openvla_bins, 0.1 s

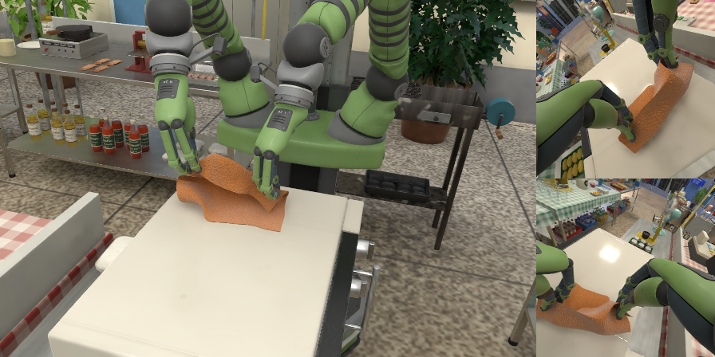R -130 -25 782, 17 83 54, -16 56 -81, 1, tips 15 30 146, 24 45 145, 6 46 144. L 8 17 812, 0 81 58, 39 -54 75, 2, tips 15 -28 146, 24 -45 145, 6 -45 145. Camera 722, 5 -87 -48

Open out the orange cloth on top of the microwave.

129 124 127 130 124 136 0 128 128 128 128 128 128 128 128 128 134 124 121 127 124 126 0 129 124 127 127 130 127 128 129 127
